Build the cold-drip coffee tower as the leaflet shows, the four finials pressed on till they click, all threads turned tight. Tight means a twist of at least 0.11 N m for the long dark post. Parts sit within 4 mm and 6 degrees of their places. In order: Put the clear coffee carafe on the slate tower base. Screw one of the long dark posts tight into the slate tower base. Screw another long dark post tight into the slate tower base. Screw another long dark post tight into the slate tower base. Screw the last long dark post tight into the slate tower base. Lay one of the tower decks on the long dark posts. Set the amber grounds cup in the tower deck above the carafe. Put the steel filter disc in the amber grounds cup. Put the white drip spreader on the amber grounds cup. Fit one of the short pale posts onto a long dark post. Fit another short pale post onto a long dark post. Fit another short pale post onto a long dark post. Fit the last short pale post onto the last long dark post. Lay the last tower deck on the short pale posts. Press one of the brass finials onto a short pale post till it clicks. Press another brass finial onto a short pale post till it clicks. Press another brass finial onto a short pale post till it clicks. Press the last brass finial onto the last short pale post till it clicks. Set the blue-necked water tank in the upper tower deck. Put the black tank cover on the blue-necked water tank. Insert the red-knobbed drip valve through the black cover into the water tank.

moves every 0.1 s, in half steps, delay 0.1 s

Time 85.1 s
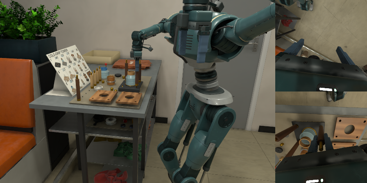C520 R501595607500600501511501401021e550528662 L541533413499600499525500403110e615492411

R497506505
R500508503
R500508500
R500508500
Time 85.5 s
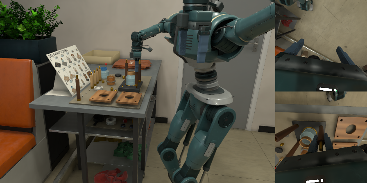C520 R500596608500600501511501401021e551528662 L541533413499600499525500403110e615492411

R498508501
R498508501
R500508500
R500508500
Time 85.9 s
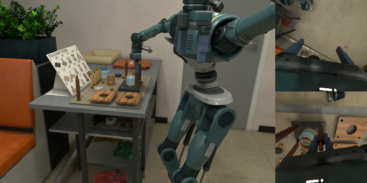C520 R500599608500600500511500401021e550528662 L541533413499600499525500403110e615492411

R500500500
R498500501
hold
hold
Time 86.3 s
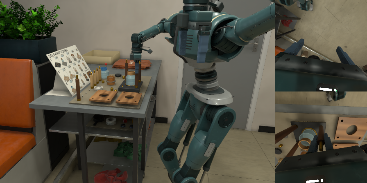C520 R500599608500600500511500401021e550527662 L541533413499600499525500403110e615492411

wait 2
R498500501500546500500
R498500501500592500500
R498500501500608500500
R498500501500608500500
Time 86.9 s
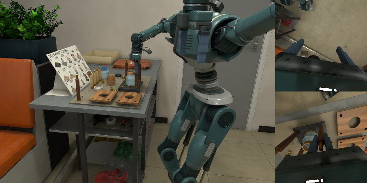C520 R500599608500600500477500403021e550527662 L541533413499600499525500403110e615492411

R498500501500608500500e504504499
R498500501500608500500
R498500501500610500500
R498500501500610500500
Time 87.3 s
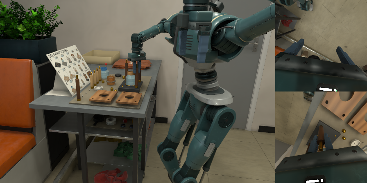C520 R500599608501600500413501450021e550528662 L541533413499600499525500403110e615492411

R498500501498610501500e506506501 Le502500499
R498498501498610501500
R498498501498608501500
R498498501498610501500
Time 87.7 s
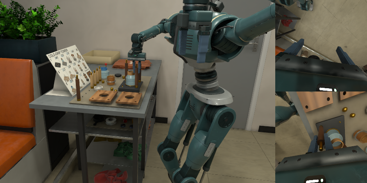C520 R500599608500600500408500540021e550528662 L541533413499600499525500403110e615492411

R498498501498610501500
R498498501498610501500e507504499
R497498500498610501500
R497498500498610501500
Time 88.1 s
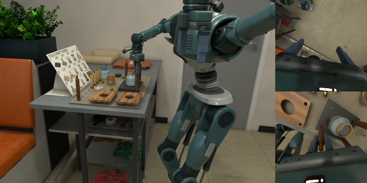C520 R500599608500600500458500591021e551528662 L541533413499600499525500403110e615492411

R497498500498610501500e507506499
R497498500498610501500
R497498500498608501500
R497498500498608501500
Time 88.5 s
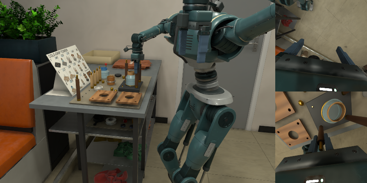C520 R500599608500600500539500592021e551529662 L541533413499600499525500403110e615492411

R497498500500610503500
R497498500500610503500e504506499
R497498500498608501500
R497498500500602503500
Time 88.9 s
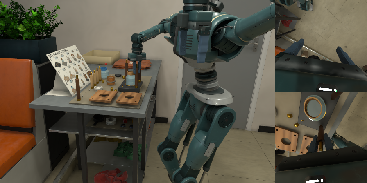C520 R500599608500600500594500534021e550529662 L541533413499600499525500403110e615492411

R497498500500562503500
R498498501500520503500
hold
hold
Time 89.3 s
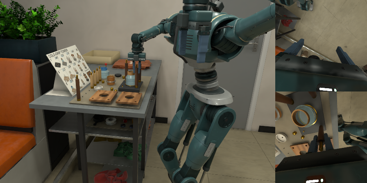C520 R500599608500600500599500486021e551529662 L541533413499600499525500403110e615492411

R497498500500498500510
R497498500500488500500
R500500500500448503500
R501500502500408503500
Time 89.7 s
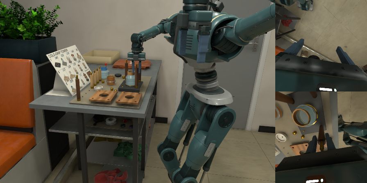C520 R500599608500600500599500489031e550529662 L541533413499600499525500403110e615492411

R500500500500390500500e502502499
R502500499500386500500
R500500500500388500500
R500500500500388500500
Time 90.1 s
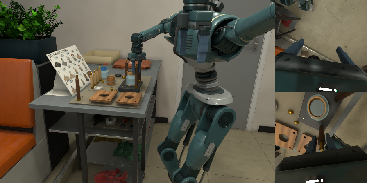C520 R500599608499600500578501562031e551529662 L541533413499600499525500403110e615492411

R500500500500388500500e499500498
R500500500501386502500
R500500500501386502500
R502500499500388500500e502502499
